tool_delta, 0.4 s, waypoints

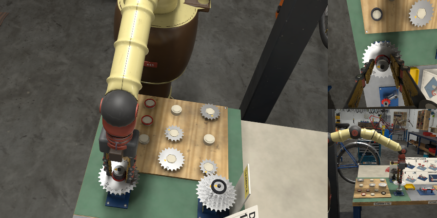R -37 891 496, 0 100 0, 99 0 -13, 44. Base. Camera 1023, 8 77 63, 100 -10 0

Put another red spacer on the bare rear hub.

R500500493500500500511 B500500500
